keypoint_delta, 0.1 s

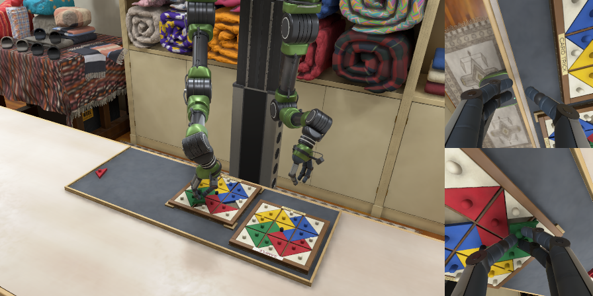R -51 842 1195, -22 97 11, -92 -17 -35, 3, tips 0 -11 145, 12 12 147, -12 5 145. L 317 813 1263, 0 100 0, -75 0 -66, 20, tips 0 19 145, 12 -18 146, -12 -18 146. Base. Camera 1809, 1 48 88, 100 -3 0

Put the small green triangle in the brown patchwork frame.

R507501501484499497492498501t500504499i500494498m500501499 L500500500504500503497500497t500500500i500500500m500501500 B500500500
